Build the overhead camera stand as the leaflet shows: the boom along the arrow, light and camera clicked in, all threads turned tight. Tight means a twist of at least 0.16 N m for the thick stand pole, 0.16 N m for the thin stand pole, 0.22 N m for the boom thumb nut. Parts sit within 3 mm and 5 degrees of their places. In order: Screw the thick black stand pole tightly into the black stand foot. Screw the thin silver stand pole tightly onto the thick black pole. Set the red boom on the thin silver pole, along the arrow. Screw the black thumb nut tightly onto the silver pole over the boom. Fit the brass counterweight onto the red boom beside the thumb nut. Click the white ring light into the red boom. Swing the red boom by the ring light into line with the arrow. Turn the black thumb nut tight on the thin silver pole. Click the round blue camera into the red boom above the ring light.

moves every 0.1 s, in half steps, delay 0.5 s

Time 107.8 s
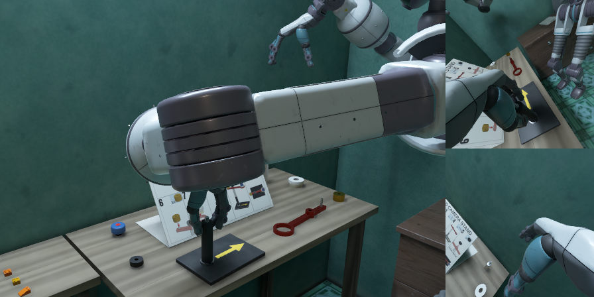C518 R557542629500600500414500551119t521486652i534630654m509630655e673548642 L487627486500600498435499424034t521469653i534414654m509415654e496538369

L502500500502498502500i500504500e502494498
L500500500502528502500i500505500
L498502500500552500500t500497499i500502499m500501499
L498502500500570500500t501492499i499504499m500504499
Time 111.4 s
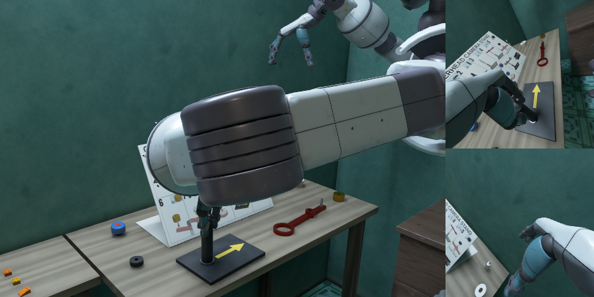C518 R557542629500600500414500551119t521486652i534630654m509630655e673548642 L487628486500600499483499401024t521465653i534421655m509420655e503536358

L500498500500520500500t503474491i498512496m499512495
L500500500500538500500t503473491m499513495
L498500500500550500500t503472491i498513496m499514495
L498500500498558500500
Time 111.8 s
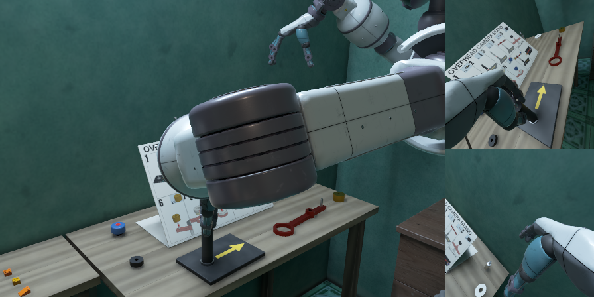C518 R557542629500600500414500551119t521486652i534630654m509630655e673548642 L487628486500600500500500400022t521464653i534423654m509421654e505535356

L500500500498566498500m500514494
L500500500500574498500e460502556
L498500500500584498500
L498500498498594500500
